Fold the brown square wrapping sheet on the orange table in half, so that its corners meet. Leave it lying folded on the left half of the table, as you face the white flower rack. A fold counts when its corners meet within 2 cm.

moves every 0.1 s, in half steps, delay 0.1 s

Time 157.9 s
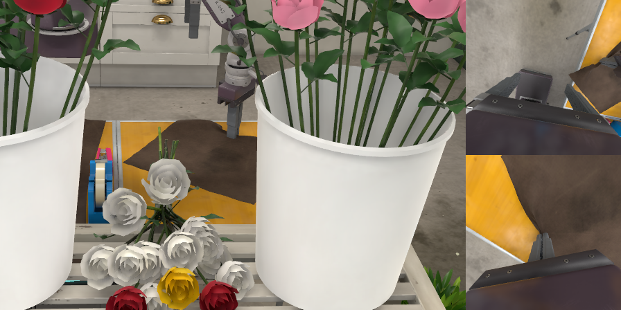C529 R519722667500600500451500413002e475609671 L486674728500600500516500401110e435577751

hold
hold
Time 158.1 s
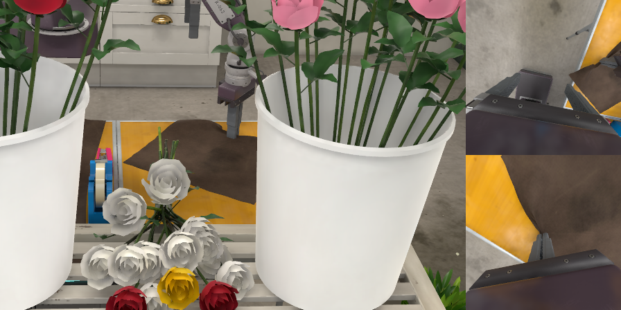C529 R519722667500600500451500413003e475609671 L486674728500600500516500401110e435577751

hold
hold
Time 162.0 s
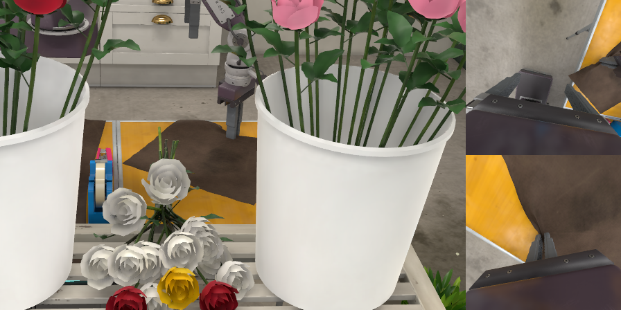C529 R519722668500600500451500413002e475608671 L486674728500600500516500401110e435577751

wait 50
R499502501
hold
hold
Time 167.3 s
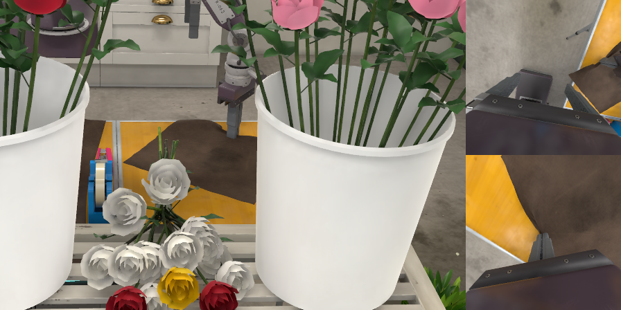C529 R519722668500600500451500413002e475609671 L486674728500600500516500401110e435577751

R503492511
R510482524500502500500
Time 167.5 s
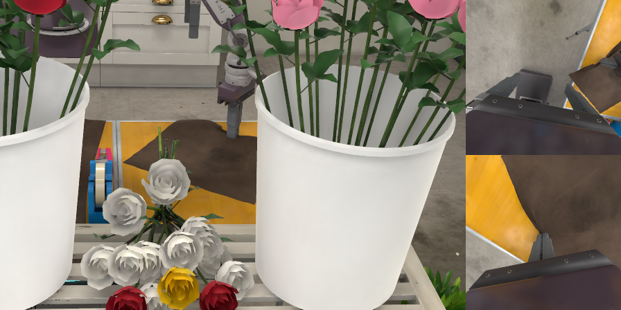C529 R519722668500600500451500413002e475608672 L486674728500600500516500401110e435577751

R522476541
R526470550
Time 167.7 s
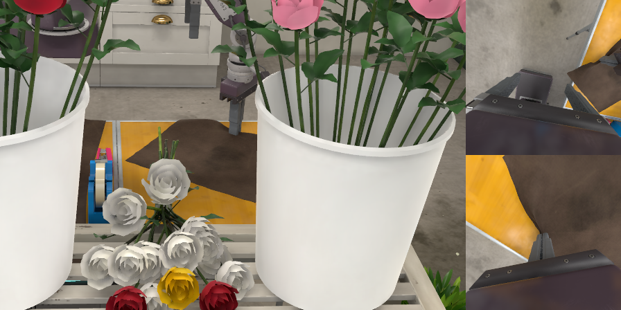C529 R522720672500600500450500413002e475608674 L487674727500600500516500401110e435577751

R519454538
R506438517
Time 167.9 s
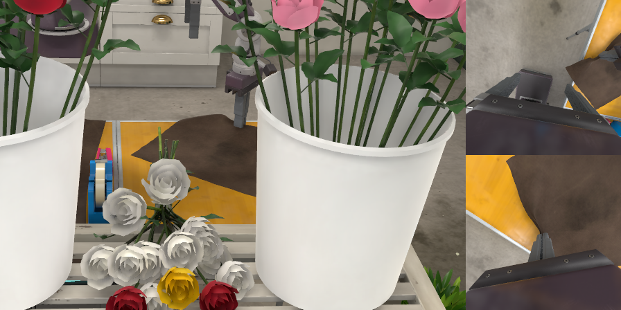C529 R524715677500600500450499413002e475607677 L487674728500600500516500401110e435577751

R493432493
R484434476500502500500
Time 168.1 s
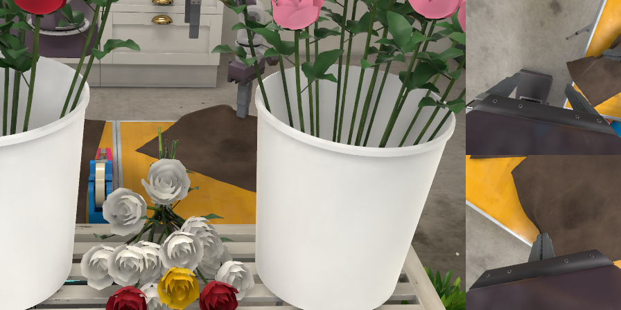C529 R524710677500600500450500413002e474605677 L487674728500600500516500401110e435577751

R480438466
R477444461500502500500
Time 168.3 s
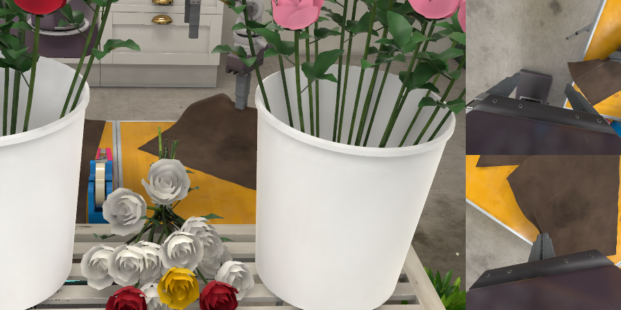C529 R522702673500600500450500414002e470596675 L486674728500600500516500401110e435577751

R474454461
R475466462500502500500
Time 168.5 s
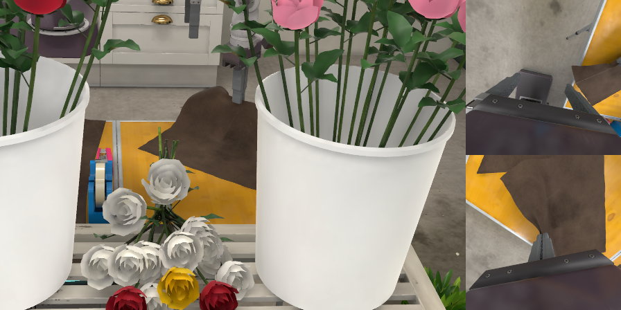C529 R520697668501600500449500414002e467592672 L486674728500600500516500401110e435577751

R481478471499504501500
R487486482
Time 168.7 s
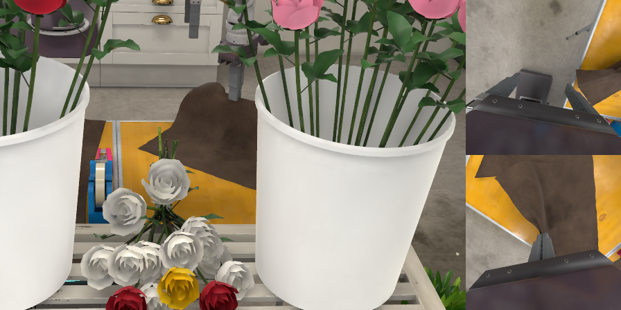C529 R518694665501600500448500415002e465590671 L486674728500600500516500401110e435577751

R493494490
R497496497
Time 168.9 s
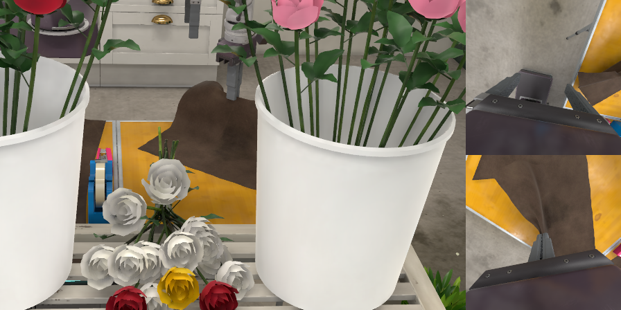C529 R517694663500600500448500415002e464589670 L486674728500600500516500401110e435577751

hold
hold
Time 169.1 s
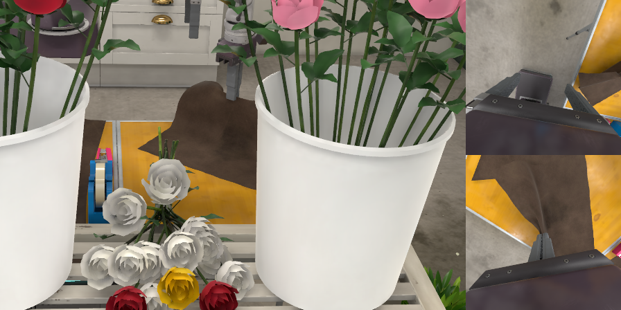C529 R517693663500600500448500415002e465589670 L487674728500600500516500401110e435577751

hold
hold
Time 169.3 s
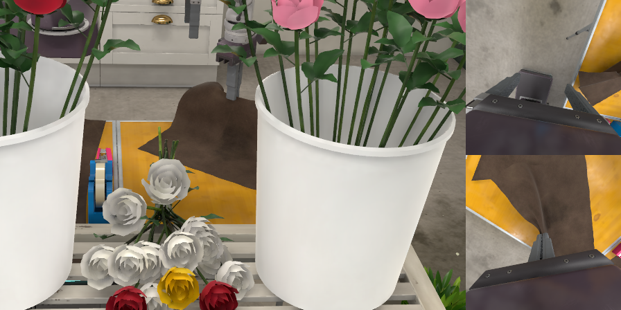C529 R517693663500600500448500415002e465589670 L486674728500600500516500401110e435577751

hold
hold
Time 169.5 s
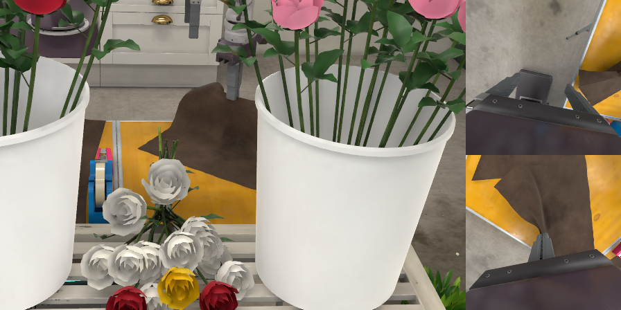C529 R517693663500600500448500415002e465589670 L486674728500600500516500401110e435577751

hold
hold
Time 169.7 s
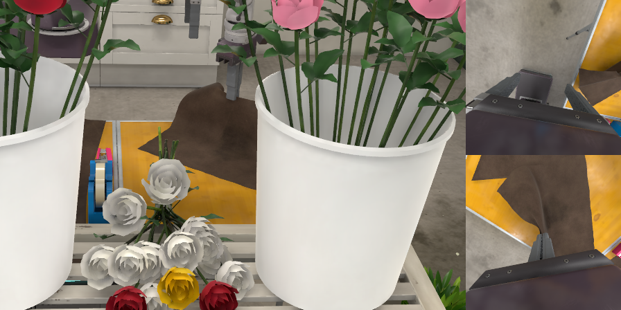C529 R517693663500600500448500415002e465589670 L486674728500600500516500401110e435577751

R491494489500498500500
R484488473501496499500
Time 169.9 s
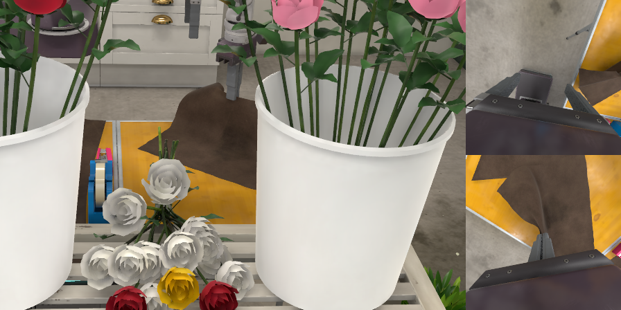C529 R517693663500600500448500415002e465589670 L486674728500600500516500401110e435577751

R477486458504494499500
R471490447507494496500
